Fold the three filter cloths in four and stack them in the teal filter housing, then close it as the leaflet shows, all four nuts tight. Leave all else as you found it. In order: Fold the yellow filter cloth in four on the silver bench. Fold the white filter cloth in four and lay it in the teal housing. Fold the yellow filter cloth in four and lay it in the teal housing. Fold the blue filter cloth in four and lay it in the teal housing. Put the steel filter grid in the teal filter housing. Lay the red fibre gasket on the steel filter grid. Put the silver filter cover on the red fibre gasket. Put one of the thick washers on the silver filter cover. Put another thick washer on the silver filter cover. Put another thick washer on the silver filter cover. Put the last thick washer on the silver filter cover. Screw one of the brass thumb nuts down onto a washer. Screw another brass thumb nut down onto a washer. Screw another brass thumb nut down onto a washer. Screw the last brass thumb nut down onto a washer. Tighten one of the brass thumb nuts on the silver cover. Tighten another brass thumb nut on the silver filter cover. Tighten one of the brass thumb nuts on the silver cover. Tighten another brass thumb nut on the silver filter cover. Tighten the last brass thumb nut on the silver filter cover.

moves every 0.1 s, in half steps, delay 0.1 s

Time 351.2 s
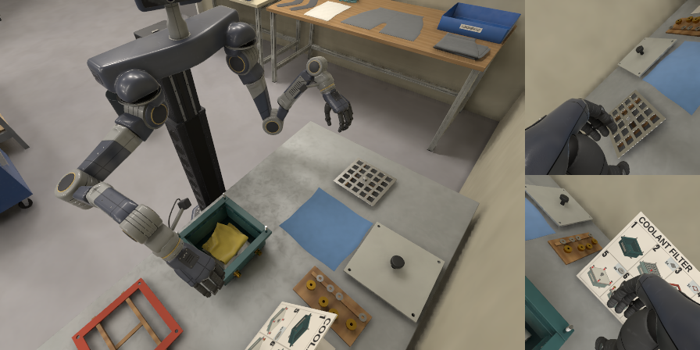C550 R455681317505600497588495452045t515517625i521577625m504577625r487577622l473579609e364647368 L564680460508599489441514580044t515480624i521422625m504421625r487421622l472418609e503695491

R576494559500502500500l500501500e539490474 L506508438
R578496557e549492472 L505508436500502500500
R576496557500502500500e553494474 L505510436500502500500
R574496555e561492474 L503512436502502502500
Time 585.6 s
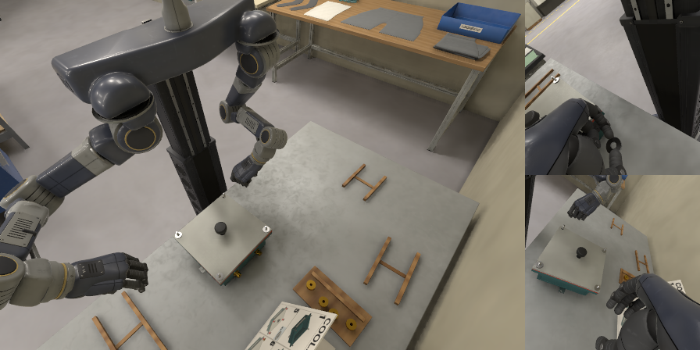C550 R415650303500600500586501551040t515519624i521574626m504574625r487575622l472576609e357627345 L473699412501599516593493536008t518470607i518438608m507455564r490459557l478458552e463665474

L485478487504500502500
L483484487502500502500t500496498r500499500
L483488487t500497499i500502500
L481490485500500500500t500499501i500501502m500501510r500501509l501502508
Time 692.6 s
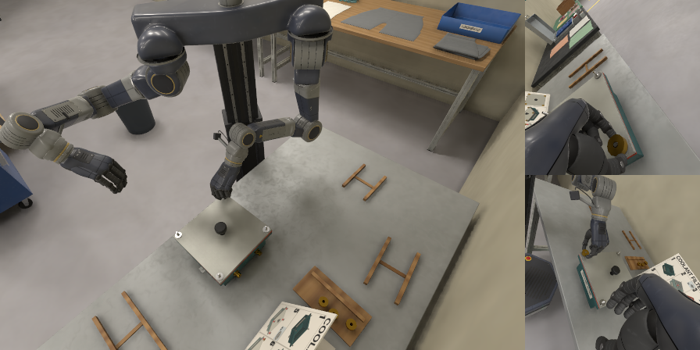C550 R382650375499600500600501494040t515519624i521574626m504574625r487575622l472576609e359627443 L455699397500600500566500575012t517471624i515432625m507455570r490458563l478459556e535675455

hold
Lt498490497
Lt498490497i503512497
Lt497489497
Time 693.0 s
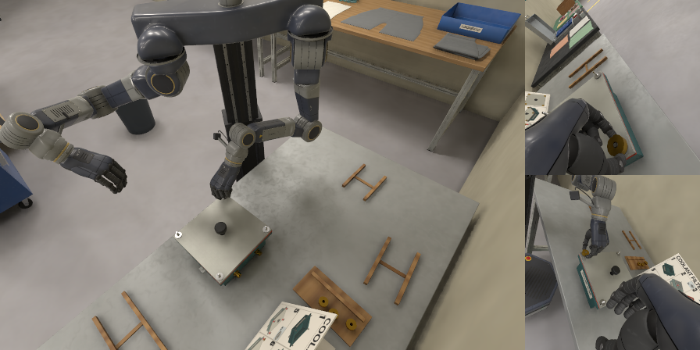C550 R382650375499600500600501494040t515519624i521574626m504574625r487575622l472576609e359627443 L454699397500600500566500575012t515470624i515433625m507455570r490458563l478459556e535675455

Li503512497
Lt498489498i503512497
Lt498489498
Lt498501500i501500500
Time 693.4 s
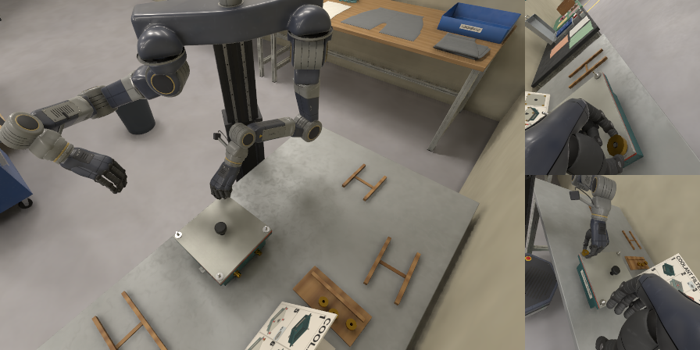C550 R382650375499600500600501494040t515519624i521574626m504574625r487575622l472576609e359627443 L454699397500600500566500575011t512470624i518433625m507455570r490458563l478459556e535675455

L502500502t498504500i501498500
Lt498506500i501496500
Lt499505500
Lt503503500i498497500
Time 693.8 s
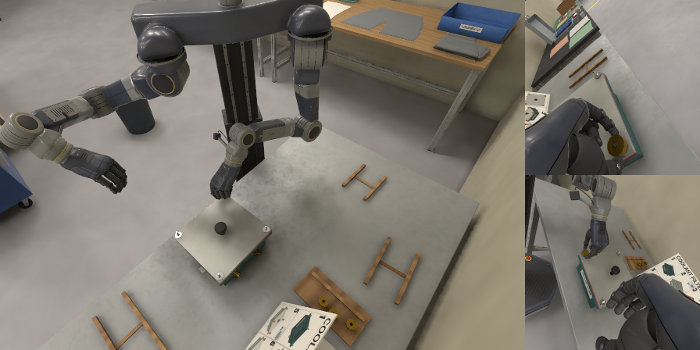C550 R382650375499600500600501494040t515519624i521574626m504574625r487575622l472576609e359627443 L455699397500600500566500575016t510473624i520430626m507455570r490458563l478459556e535675455

Lt506502500i495498500
Lt507501500i494499500
Lt505498500i496502500
Lt502493499i499507499
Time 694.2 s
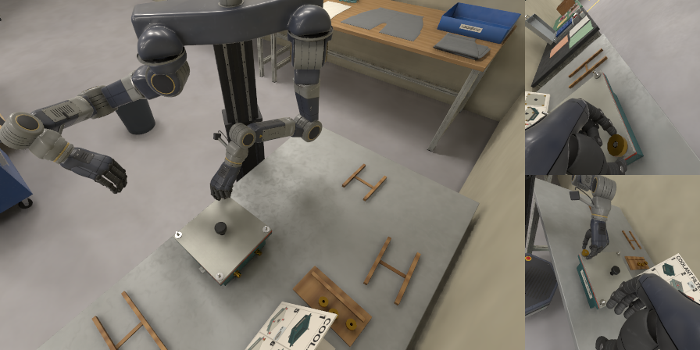C550 R382650375499600500600501494040t515519624i521574626m504574625r487575622l472576609e359627443 L455699397500600500566500575021t515477624i516427626m507455570r490458563l478459556e535675455

Lt500487498i501513498
Lt500486497i502514497
Lt497489497
hold
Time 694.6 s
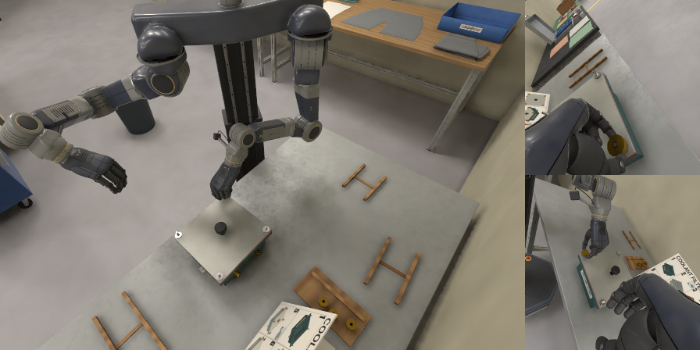C550 R382650375499600500600501494040t515519624i521574626m504574625r487575622l472576609e359627443 L454699397500600500566500575013t516471624i515432625m507455570r490458563l478459556e535675455

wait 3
Li503513497
Lt498490498
hold
hold
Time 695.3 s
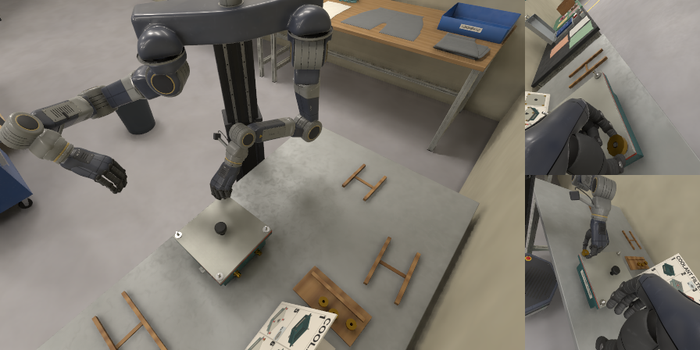C550 R382650375499600500600501494040t515519624i521574626m504574625r487575622l472576609e359627443 L454699397500600500566500575012t514471624i516432625m507455570r490458563l478459556e535675455

Lt502492498i501509498
Lt501500499i500502499
Lt500505500i500496500
Lt500505500
hold
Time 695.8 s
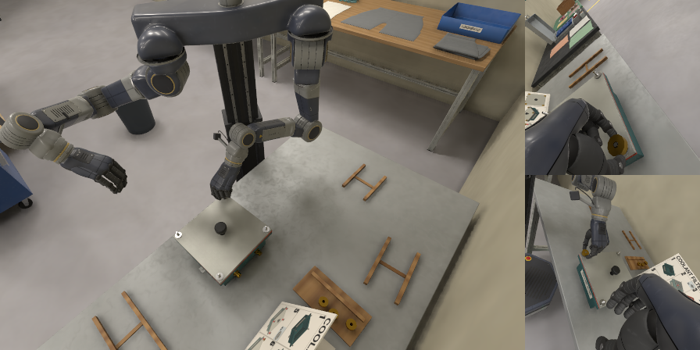C550 R382650375499600500600501494040t515519624i521574626m504574625r487575622l472576609e359627443 L455699397500600500566500575015t514473624i516430625m507455570r490458563l478459556e535675455

Lt501502500i499499500
hold
Li501500500
Li500501500m500501502r500501501
Lt500502501m499501504r500500502l501502503
hold
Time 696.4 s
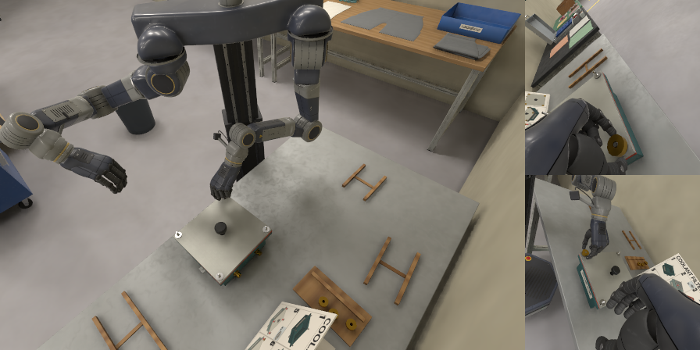C550 R382650375499600500600501494040t515519624i521574626m504574625r487575622l472576609e359627443 L455699397500600500566500575020t515476624i516428625m507455570r490458563l478459556e535675455

Lt500496500i499504500r500501503l500501503
Lm500500501
Lt500495500i499505500l500500501
Lt500496500i500500499
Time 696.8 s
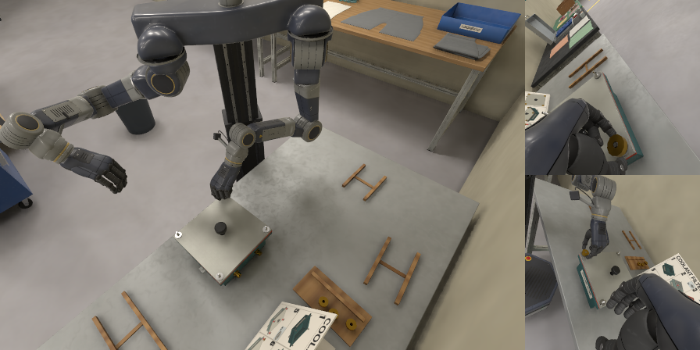C550 R382650375499600500600501494040t515519624i521574626m504574625r487575622l472576609e359627443 L454699397500600500566500575016t515474624i515430626m506456574r490459566l478461559e535675455

Lt500497500
Lt501499500i501504500
Lt501496499i501509499m500500499r500500498l500500499
Lt501497499i501508499m500500497r500500497l501500497
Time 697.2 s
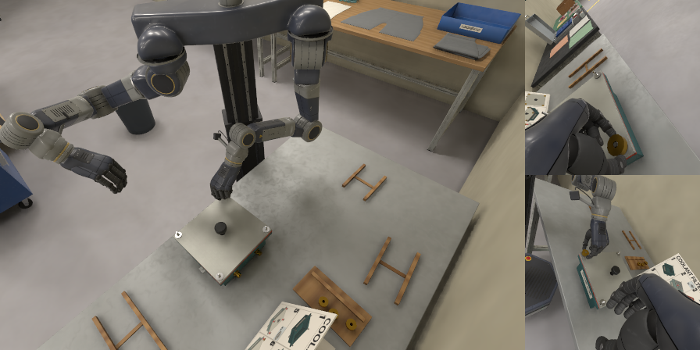C550 R382650375499600500600501494040t515519624i521574626m504574625r487575622l472576609e359627443 L455699397500600500566500575014t515472624i515430626m506456574r490459566l479461560e535675455

Lt500497499
Li500506499m500500497r500500497l501500497
R502498504 Lm500500497r500500497
Lt500496499m500500497l500499498
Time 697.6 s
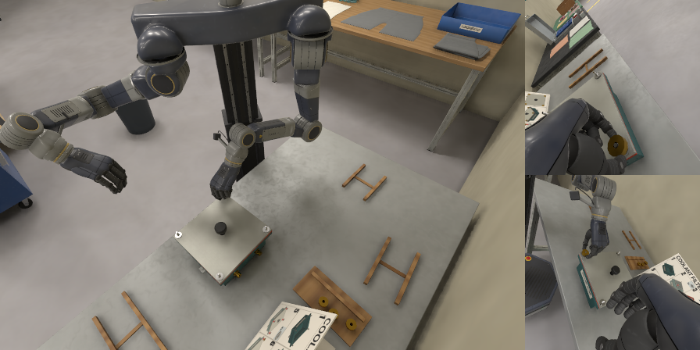C550 R382650375499600500600501494040t515519624i521574626m504574625r487575622l472576609e359627443 L454699397500600500566500575014t515472624i515432626m506456571r491460563l479461556e535675455

Lt501496499i501507499m500500497r499499498
Ll500499499
Lt501496499r500499498l500500499
Lt501495499i501508498m500500499r500499498l500500499
Lt501494499i501509498m500500498l500499498
Lt501493499m500499498r500499498
Lt501492498i501510497m500499498l500499498
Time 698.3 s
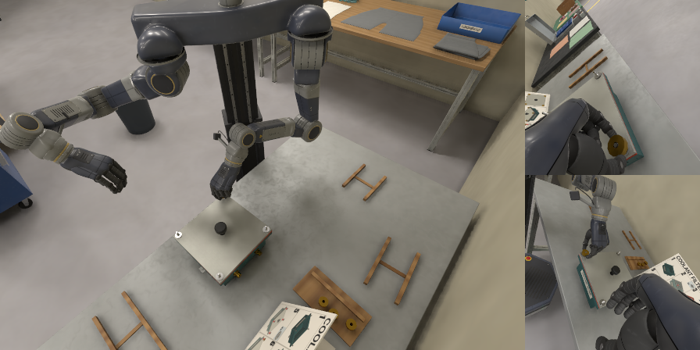C550 R382650375499600500600501494040t515519624i521574626m504574625r487575622l472576609e359627443 L454699397500600500566500575013t515472624i515432626m506456566r490458559l478459553e535675455

Lt501491498i501511497m500499498r500499498
hold
Lt501492498l500500499
Lm500500499
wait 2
Lt501493498i501507498m500500501r500500501l500500501
Lt500503500i500497500m500500502r500501502
Lt500505500i500495500m500500503l500501502
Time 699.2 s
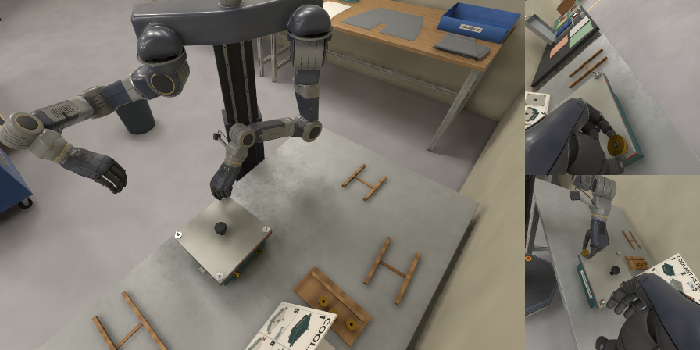C550 R382650375499600500600501494040t515519624i521574626m504574625r487575622l472576609e359627443 L454699397500600500566500575013t515471624i515432625m506455563r490457557l478458551e535675455

Lm500500503r500501502l501501502
Lm500500503r500500502
Lr500500502l501500502
Lt500499500i500501500m500500502r500500502
Lt500496500i500505500
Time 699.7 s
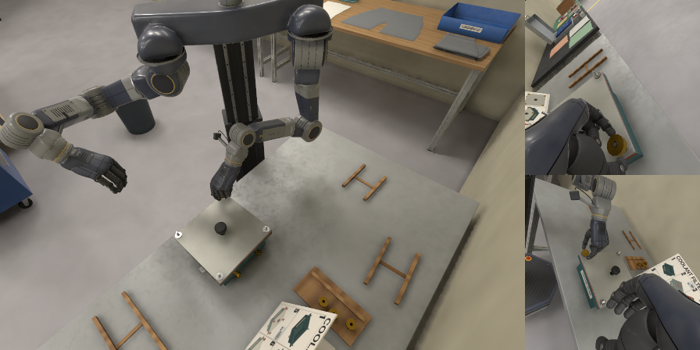C550 R382650376499600500600501494040t515519624i521574626m504574625r487575622l472576609e359627443 L455699397500600501566500575020t515476624i515427625m506455568r490458560l479459554e535675455

Lt501490499i501511499
Lt501486498i502514498m500500501r500500501l500500501
Lt498488497i502514497
Li502513497
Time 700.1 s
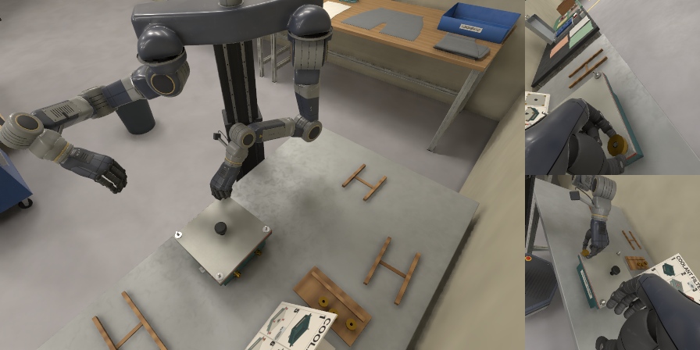C550 R382650375499600500600501494040t515519624i521574626m504574625r487575622l472576609e359627443 L455699397500600500566500575013t515471624i515432626m506455569r490458562l478459555e535675455

Lt497488497i504513497
Lt496488497m500500501
Lt496487497i505514496
Lt496486497i504515496
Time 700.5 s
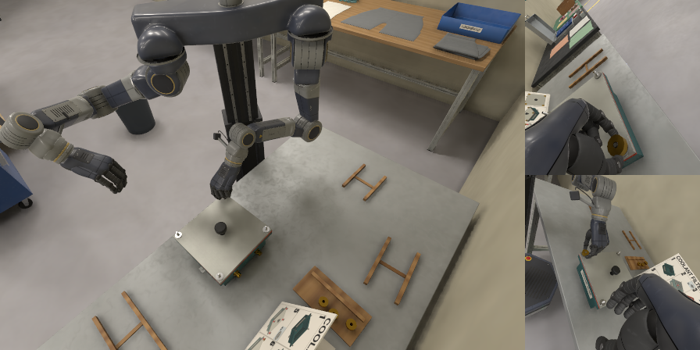C550 R382650376499600500600501494040t515519624i521574626m504574625r487575622l472576609e359627443 L454699397500600500566500575011t510470624i519432626m506455570r490458562l478459556e535675455

Lt498485498i504515496r500500501
Lt499485499i502515497
Li500515497
Lt497500500i504504499
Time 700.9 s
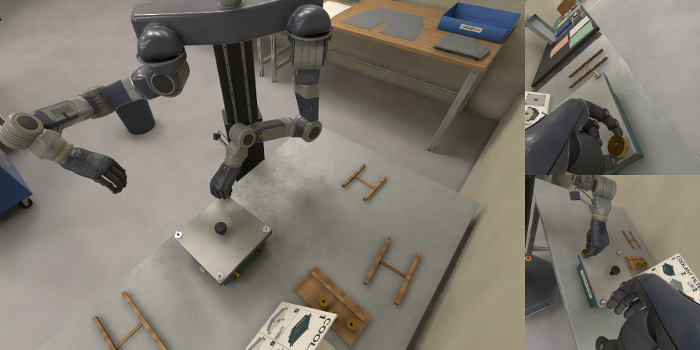C550 R382650375499600500600501494040t515519624i521574626m504574625r487575622l472576609e359627443 L454699397500600500566500575004t501464624i527435626m506455570r490458563l478459556e535675455

Lt496503500i505501499
Lt496504500i504500499
L502500504t500506500i500497500
Lt507508500i493494500
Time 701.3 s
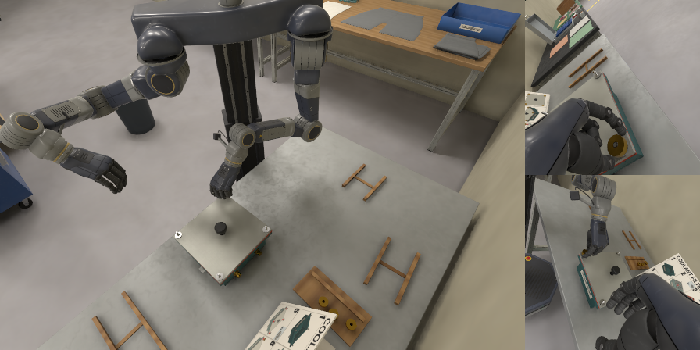C550 R382650375499600500600501494040t515519624i521574626m504574625r487575622l472576609e359627443 L455699397500600501566500575006t497466624i532436625m506455570r490458563l478459556e535675455

Lt513509500i486492500
Lt515507500i485494500
Lt511501500i490500500
Lt506493499i496507499
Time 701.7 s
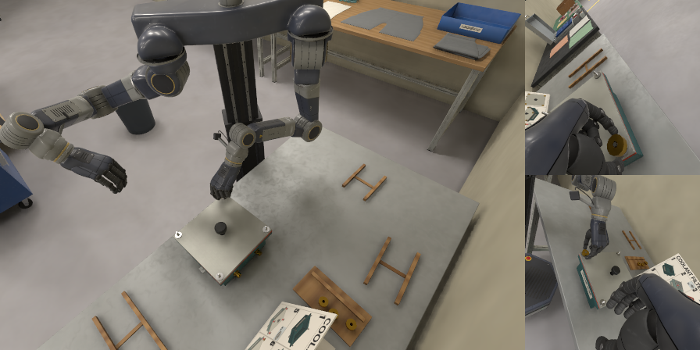C550 R382650376499600500600501494040t515519624i521574626m504574625r487575622l472576609e359627443 L455699397500600500566500575019t512475624i517428625m506455570r490458563l478459556e535675455

Lt502487498i500513498
Lt501486497i501514497
Lt498488497i502513497
Lt497488497i503513497
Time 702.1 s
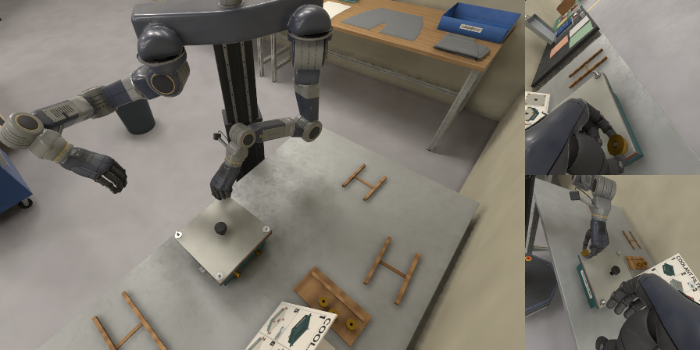C550 R382650375499600500600501494040t515519624i521574626m504574625r487575622l472576609e359627443 L455699397500600500566500575012t515471624i515432625m506455570r490458563l478459556e535675455

Lt496488497i504513497
Lt497487498i505514497
Lt497486498i505514497
Lt498486498i505515497
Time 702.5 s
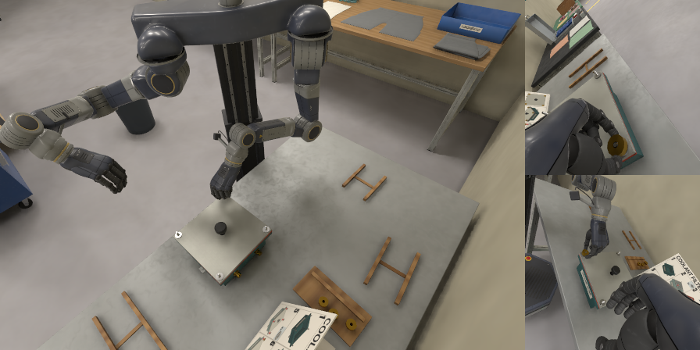C550 R382650375499600500600501494040t515519624i521574626m504574625r487575622l472576609e359627443 L455699397500600500566500575011t509470624i519432626m506455570r490458563l478459556e535675455

Lt499485498i503515497
Lt501486498i501515496
Li499515496
Lt496502500i503502499
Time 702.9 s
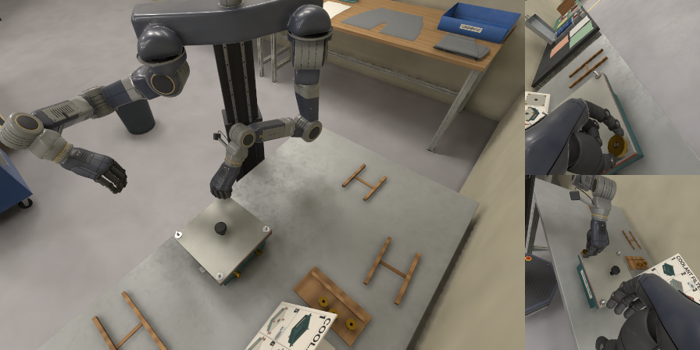C550 R382650375499600500600501494040t515519624i521574626m504574625r487575622l472576609e359627443 L455699397500600500566500575002t501463624i528436626m506455570r490458563l478459556e535675455

Lt495505500i504499499
Lt498506501i502497500
Lt504508501i496495500
Lt511509500i489493500
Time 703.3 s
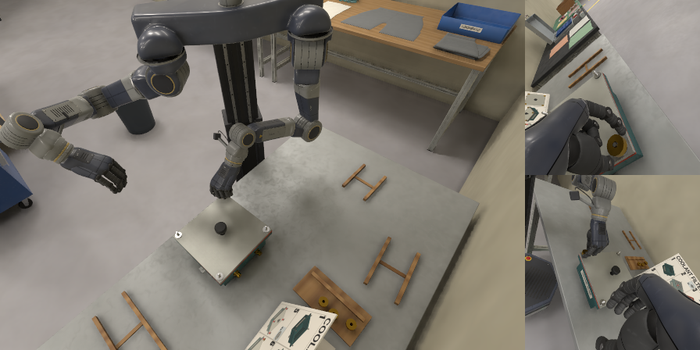C550 R382650376499600500600501494040t515519624i521574626m504574625r487575622l472576609e359627443 L454699397500600501566500575007t497467624i532435625m506455570r490458563l478459556e535675455

Lt516508500i485493500
Lt513504500i488497500
Lt508497499i494504499
Lt503489498i498511498
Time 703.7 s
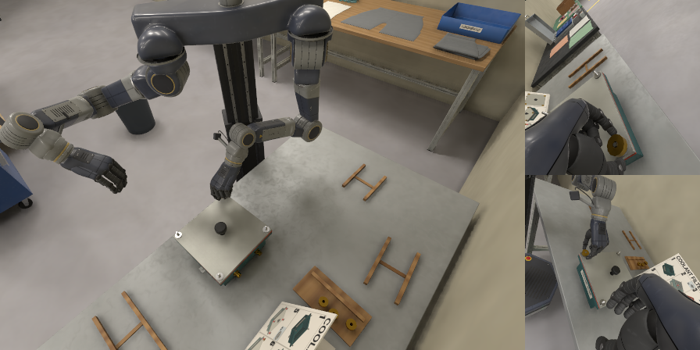C550 R382650376499600500600501494040t515519624i521574626m504574625r487575622l472576609e359627443 L455699397500600501566500575019t513475624i516428625m506455570r490458563l478459556e535675455

Lt502486497i501514498
Lt498488498i502513498
hold
Lt497488497i504512497
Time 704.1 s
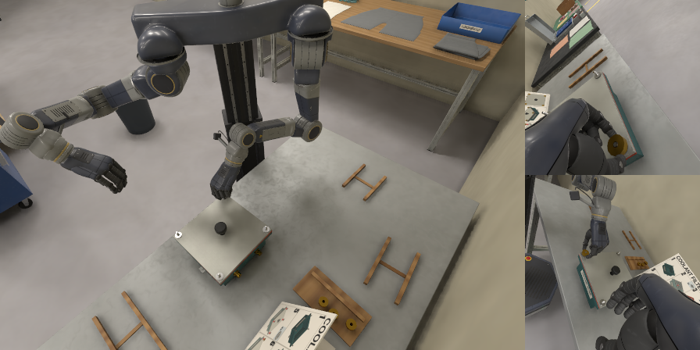C550 R382650376499600500600501494040t515519624i521574626m504574625r487575622l472576609e359627443 L455699397500600500566500575013t514471624i515432626m506455570r490458563l478459556e535675455

Lt496487497i504513497
Lt496486497i505514496
Lt497485497i504514496
Lt498485497i503515496
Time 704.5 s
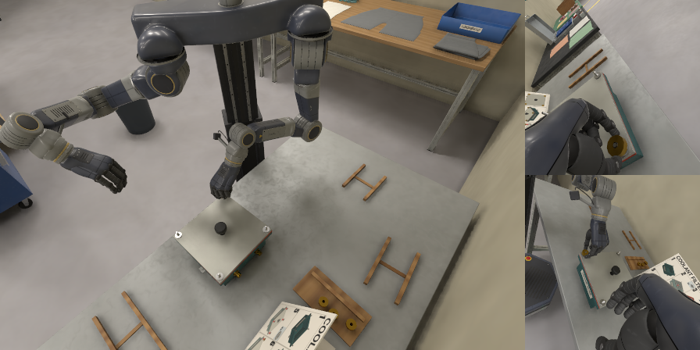C550 R382650376499600500600501494040t515519624i521574626m504574625r487575622l472576609e359627443 L454699397500600500566500575010t507469624i522433626m506455570r490458563l478459556e535675455

Lt499485498i501515497
Lt501485498i500515496
Lt495498500i503503500
Lt494502500i505500500
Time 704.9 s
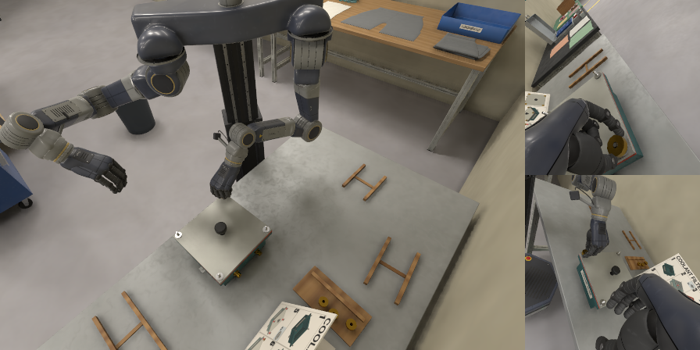C550 R382650376499600500600501494040t515519624i521574626m504574625r487575622l472576609e359627443 L454699397500600500566500575004t502465624i529437626m506455570r490458563l478459556e535675455

Li503499500
Lt500506500i499496500
Lt508508500i492493500
Lt514508500i486492500
